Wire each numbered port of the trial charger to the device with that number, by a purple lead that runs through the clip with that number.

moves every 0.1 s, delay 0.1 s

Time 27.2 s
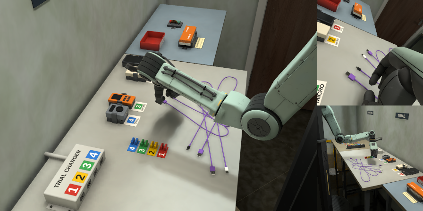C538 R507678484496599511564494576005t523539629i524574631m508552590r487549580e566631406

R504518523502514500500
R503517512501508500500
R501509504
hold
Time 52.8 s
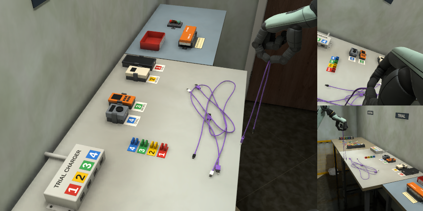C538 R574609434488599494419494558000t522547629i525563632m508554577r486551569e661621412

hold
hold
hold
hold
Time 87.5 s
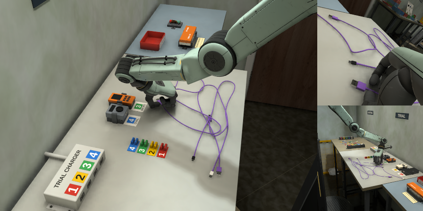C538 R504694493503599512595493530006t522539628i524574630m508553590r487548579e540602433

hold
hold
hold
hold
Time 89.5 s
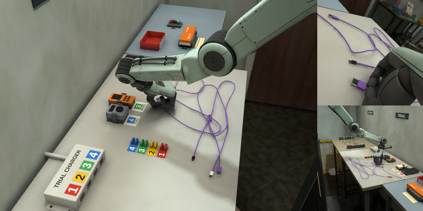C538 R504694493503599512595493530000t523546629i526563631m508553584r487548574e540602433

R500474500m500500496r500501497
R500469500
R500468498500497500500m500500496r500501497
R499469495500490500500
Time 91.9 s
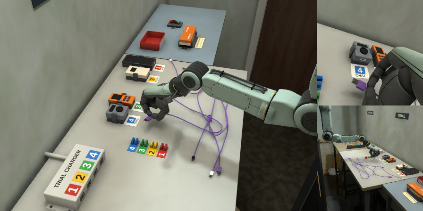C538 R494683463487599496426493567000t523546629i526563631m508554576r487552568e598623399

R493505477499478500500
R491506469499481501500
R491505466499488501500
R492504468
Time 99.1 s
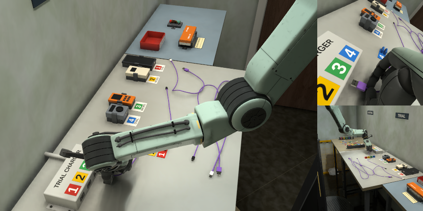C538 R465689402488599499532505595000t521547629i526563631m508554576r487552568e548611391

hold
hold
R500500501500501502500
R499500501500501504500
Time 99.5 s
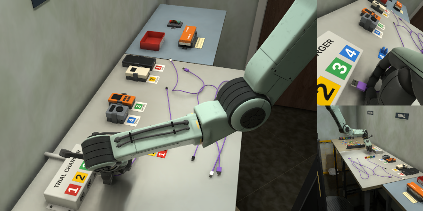C538 R465689402488599499532505595000t521547629i526563631m508554576r487552568e547611391

R499500501501501505500
R498500501501502505500
R498501501
R498500501
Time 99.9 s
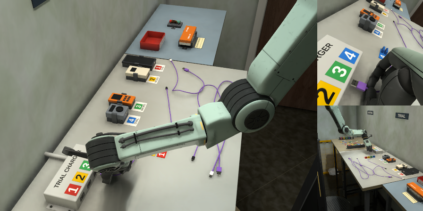C538 R464689403481598500534506594000t521547629i526563631m508554576r487552568e550612391

R497500501
R497500501
R497500500
R497500500
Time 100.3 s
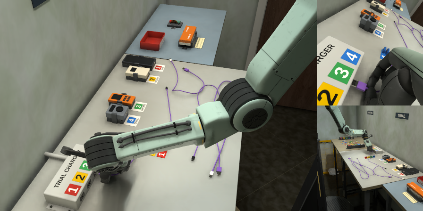C538 R463689403481598501534506594000t521547629i526563631m508554576r487552568e549612391

R496499500
R495499501t503508496i501491495
R493499501
R493499501
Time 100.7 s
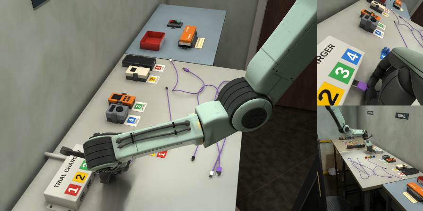C538 R463689403481598501534506594000t520547629i525563631m508554576r487552568e548611391

R493499501
hold
hold
R497499501
R501499500
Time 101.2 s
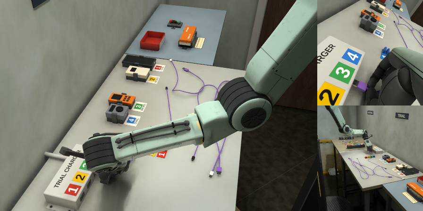C538 R462689403481598501534506594000t520547629i525563631m508554576r487552568e547611391

R505500499
R508500499
R506500499
R503500499
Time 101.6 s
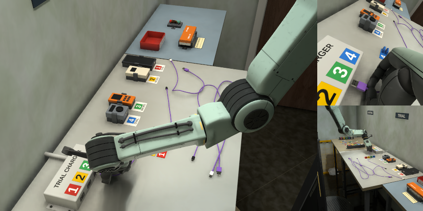C538 R464689403481598501534506594000t520547629i525563631m508554575r487552568e550613391

hold
hold
R498500500500499501500
R498500500
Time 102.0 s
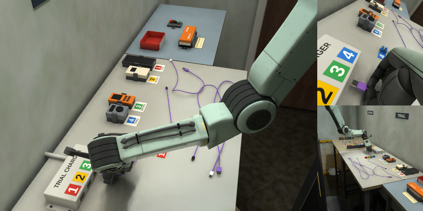C538 R465689403481598501534506594000t520547629i525563631m508554575r487552568e551613391

R498500500501499501500
R498500500501499501500
R497500500
R497500501
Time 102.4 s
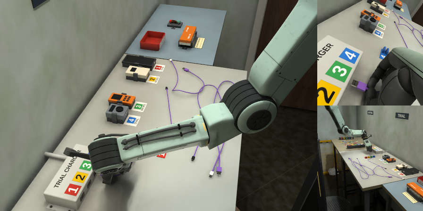C538 R464689403480598501532506594000t520547629i525563631m508554575r487552568e551613391

R497500501
R498500501
R497500500
R497500500
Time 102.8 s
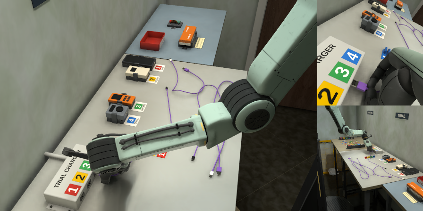C538 R463689403479598501532506595000t520547629i525563631m508554575r487552568e550612391

R497500500
R496500501
R495499501
R494499500
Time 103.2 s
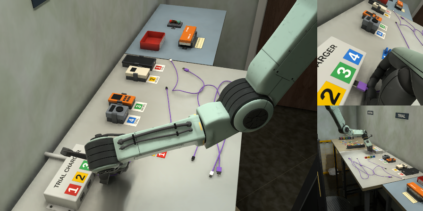C538 R462690403480598501532506594000t520547629i525563631m508554575r487552568e549612391

hold
hold
hold
hold
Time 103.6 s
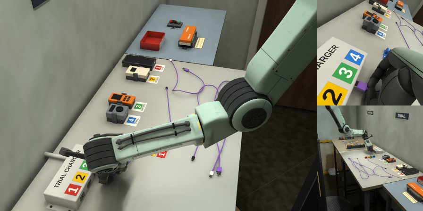C538 R461690403480598501532506594000t520547629i525563631m508554575r487552568e548611391

R495499501
R493499501
R491499501
R490498501
R488498501
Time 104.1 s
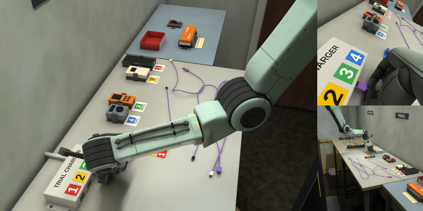C538 R461690403480598501532505594000t520547629i525563631m508554575r487552568e547611391

R487499501
R486498501
R487499501
hold
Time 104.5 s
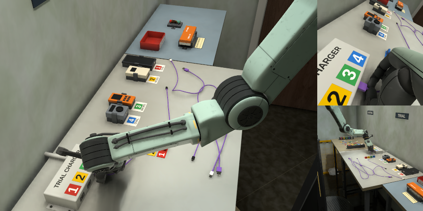C538 R459689403480598501533505594000t520547629i525563631m508554575r487552568e545610390

hold
R491498500i502491495
R495499499t503505497i501495496m500500502r500499502
R498499498t503498499i500503498m500499509r500499506
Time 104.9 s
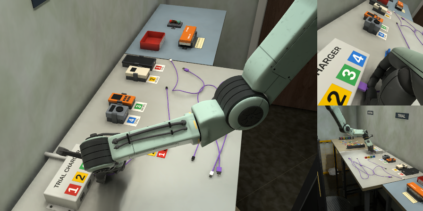C538 R459689403480598501533505594000t520547629i525563631m508554576r487552568e545610390

R502498497t502494500i499508499m500500510r500496509
R508493497t501493501i499508500m500499506r500497508
R513488500500501499500m500500503r500499506
R514485515500506499500t500498500m500500503
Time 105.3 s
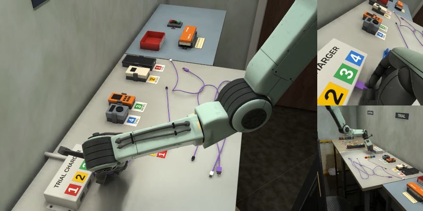C538 R461687402479598501532506594001t522542629i524571631m508553585r487548578e548612391

R516486531500511499500
R517492545499515499500m500500503
R520498552499517499500
R520500550499516499500
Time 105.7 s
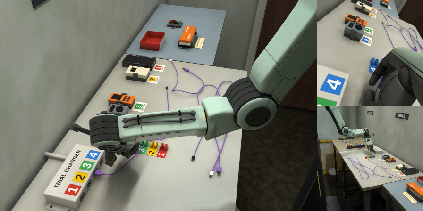C538 R469683418481598504549506587003t522540629i524573631m508553589r487549580e553614396

R518500544500515499500
R513500533500512499500
R508500522500508499500
R504500511
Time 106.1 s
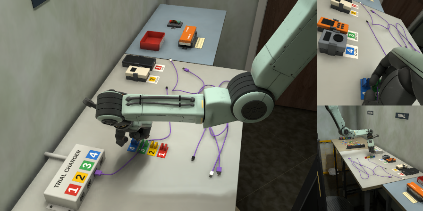C538 R476683435483598505565507575003t522540629i524573631m508553589r487549580e554615402

R501500503501501500500
hold
hold
hold
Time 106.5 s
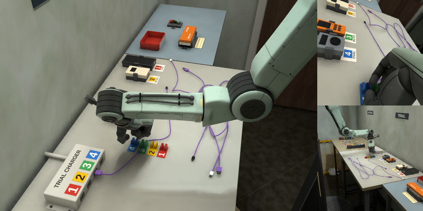C538 R477683437483598507567507574003t522540629i524573631m508553589r487549580e554615403

R500499500e501505500
Re501510500
Re501514500
Re501516500
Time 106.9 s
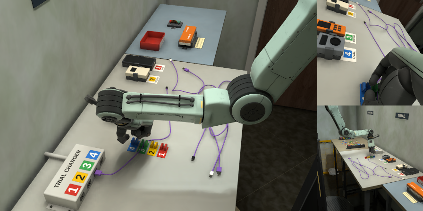C538 R477682437483598507567507574003t522540629i524573631m508553589r487549580e555617403

Re501518500
Re500518500
Re499517500
Re499515500
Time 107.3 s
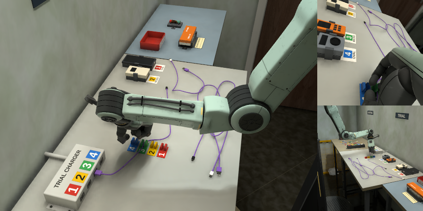C538 R477682437483598507567507574003t522540629i524573631m508553589r487549580e555625403

R500501500e499511500
Re499507500
hold
hold
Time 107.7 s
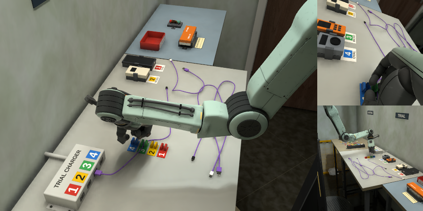C538 R477683437483598507567507574003t522540629i524573631m508553589r487549580e555630403

hold
hold
R504500511500503503500
R510500523501507505500
R516500537501512504500
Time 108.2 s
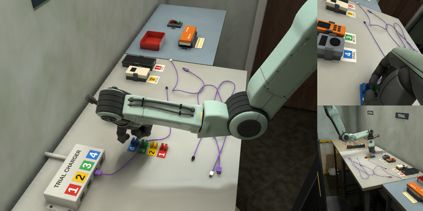C538 R477683438482598507568508573003t522540629i524573631m508553589r487549580e556630404

R519501548500516503500
R520500554500517503500
R521500555500518502500
R522500555500519501500
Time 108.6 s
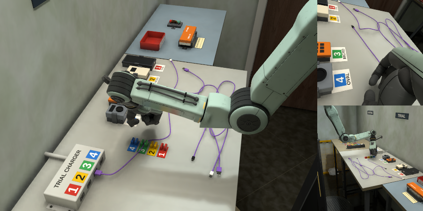C538 R485683458478597512582512556003t522540629i524573631m508553589r487549580e558631410

R522500556500519500500
R522499556500519500500
R521499556499519499500
R520499555497519497500
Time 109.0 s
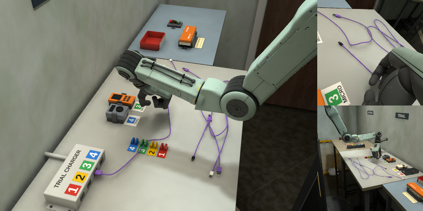C538 R495683483481597517594513531003t522540629i524573631m508553589r487549580e555628421

R520499553495518496500
R518500548496516496500
R516500543497514497500
R513503535498512499500
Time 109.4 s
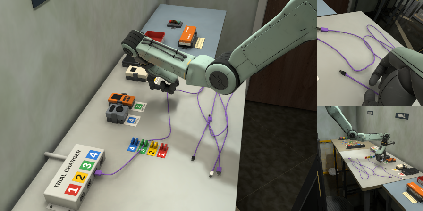C538 R504683506490598514599510503003t522540629i524573631m508553589r487549580e547618439

R509509523499508500500
R505511511500504500500
R501506503
hold
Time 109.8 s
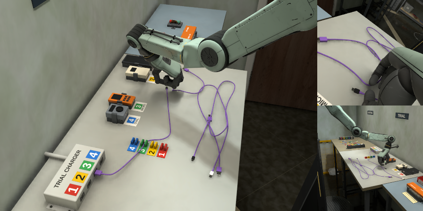C538 R509686517493599513599509490003t522540629i524573631m508553589r487549580e543609451

hold
hold
R500507501
R500514501500499500500
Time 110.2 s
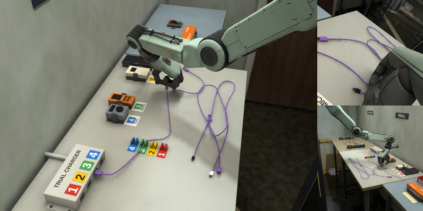C538 R509686517493599513599509490003t522540629i524573631m508553589r487549580e543609451

R500514500
R501512499
R501508500
R500506500
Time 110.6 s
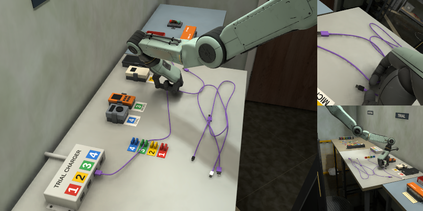C538 R509692517493599513599509491003t522540629i524573631m508553589r487549580e541607452

hold
hold
hold
hold
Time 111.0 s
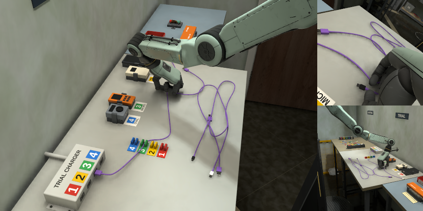C538 R509694517493599513599509491003t522540629i524573631m508553589r487549580e541606452

Ri500499500
Rt500502500i500498500
Rt500505500i500495500
Ri501495500
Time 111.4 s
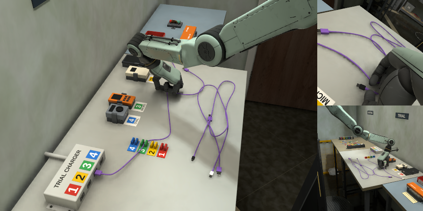C538 R509694517493599513599509491002t522541629i524572631m508553589r487549580e541607452

Rt500504500i501495500
Rt500503500i501495500
Rt500503500i500495500
R500501501t500504500i500495500
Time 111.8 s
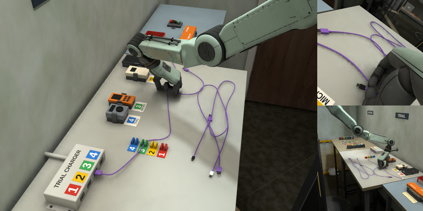C538 R509694517493599513599509491000t522546629i525566631m508553589r487549580e541607452

Rt500499500i500499500
R500501500t501503498i501496498m500500499r500500499
Rt501505497i501495497m500500497r500500497
Rm500500496r500500496
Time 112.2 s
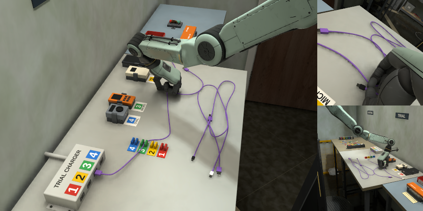C538 R509694518493599513599509491000t522546629i525563631m508553589r487549580e541606453

Rm500500496r500500496
Rm500500497r500501497
hold
hold
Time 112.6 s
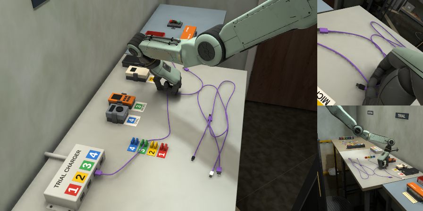C538 R509694518493599513599509491000t522547629i525563631m508553584r487549575e541606453

hold
hold
hold
R500489500
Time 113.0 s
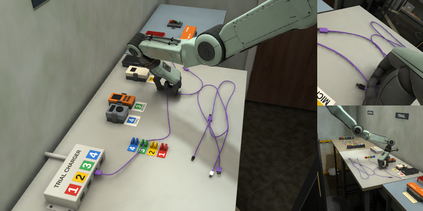C538 R509694518493599513599509491000t522547629i525563631m508553584r487550574e541606453

R499480499499498500500
R497480493499490500500m500500499r500500499
R495485486499483500500i501496498m500500498r500500498
R493490482499478500500t501505498i501495498m500500497
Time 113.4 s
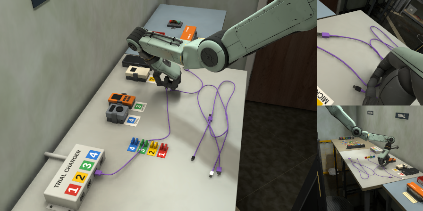C538 R508687517492599512600509497000t522548628i525562630m508553583r487550574e544611449

R490495479498473499500t501506497i501495497r500501498
R489499478498471499500i501494497m500500498r500501498
R489501477499470499500t501507497m500501498r500501498
R489501477499470499500t500503499i500498499m500500497r500501497
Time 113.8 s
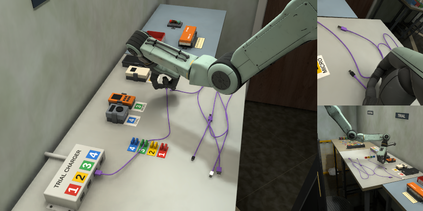C538 R504684508489599505593509534000t522548628i525562630m508553580r487551571e550621436

R489500477498470499500t500501499i500499499m500500498r500500499
R488500478498470499500m500500501r500499501
R488500478499470499500m500500503r500499503
R487501479499471499500i501499499
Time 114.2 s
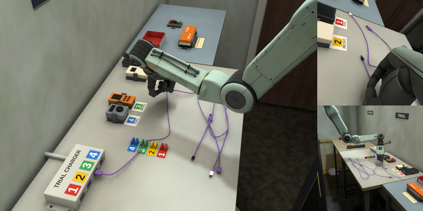C538 R499685497490599498568509573000t522547628i525562630m508553578r487551570e558628426

R485503480499473499500m500500502
R483507487499479500500r500499501
R480511496499489500500m500500501
R481510502
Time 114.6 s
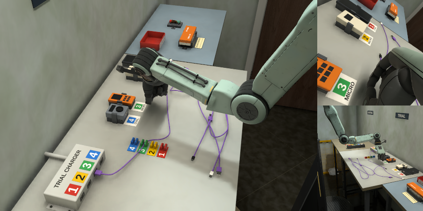C538 R493686489494600493535509593000t522547628i526563630m508553581r487550572e564632420

R484505504500500501500
R491501502
R497499500
hold
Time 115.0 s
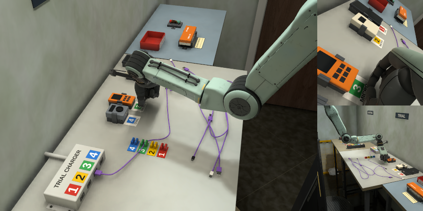C538 R486689490494600492532509594000t522547628i526563630m508553582r487549572e559629422

hold
hold
R504491500t500501500i500500499m500500501r500500501
R508480498t500497500i499504500m500499504r500500504
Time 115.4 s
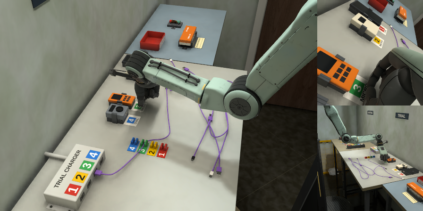C538 R486689490493600493532509594000t522547628i526563630m508553582r487549572e559629422

R509468497t500493500i499509500m499500506r500499506
R507461498t500492501i498509501m499500506r500499506
R503457499
R501457500t500498500m500500502
